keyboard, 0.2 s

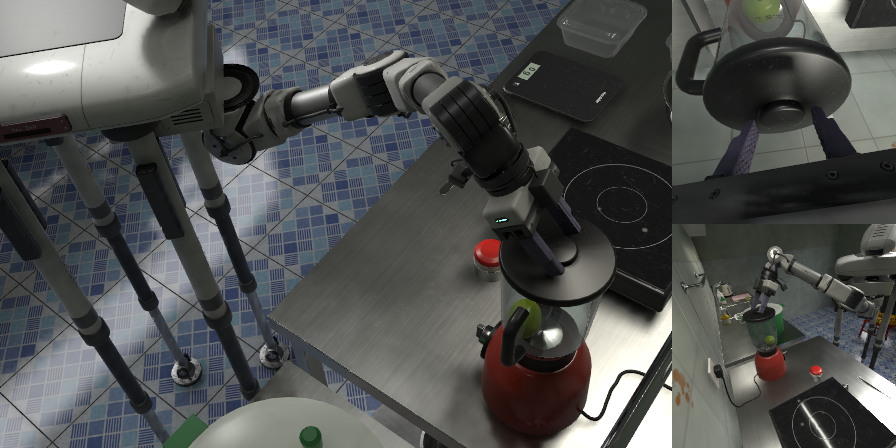R 197 780 599, 53 81 -27, 45 0 89, 61. Camera 1167, -9 76 65, 99 12 0

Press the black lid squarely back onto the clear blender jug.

> z13
